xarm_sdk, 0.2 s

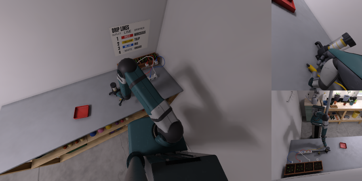R 457 273 874, 5 -8 -100, 76 65 -1, 15, tips 17 26 106, 17 68 108, 6 43 74. Base. Camera 8 166 1742, 52 -6 -85, -10 -99 0
arm.set_servo_cartesian([457.2, 273.3, 873.8, -179.3, 5.1, 130.2])
arm.set_gripper_position(131)
arm.move_thumb(17.3, 26.0, 106.5)
arm.move_index(17.4, 68.1, 107.6)
arm.move_middle(6.4, 43.4, 73.8)
base.move(0.0, 0.0, 0.0)

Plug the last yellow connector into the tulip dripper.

arm.set_servo_cartesian([457.3, 273.5, 861.6, -179.4, 5.1, 130.2])
arm.set_gripper_position(133)
arm.move_thumb(18.0, 26.6, 106.2)
arm.move_index(17.5, 68.2, 107.6)
arm.move_middle(6.4, 43.7, 73.7)
